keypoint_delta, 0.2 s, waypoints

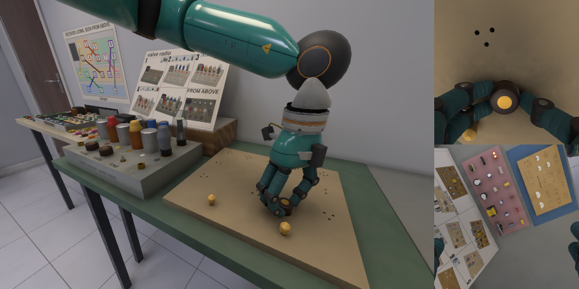R 383 -98 -241, 0 100 1, -66 -1 75, 126, tips 0 -75 146, 12 74 147, -12 74 147. L 130 219 235, 1 100 1, 94 -1 35, 24, tips 0 20 143, 12 -21 146, -12 -21 145. Base. Head 49 23. Camera 236, 0 39 92, 100 0 0

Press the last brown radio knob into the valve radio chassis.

L500500500505501501495501498t500502502i500500501m500499501
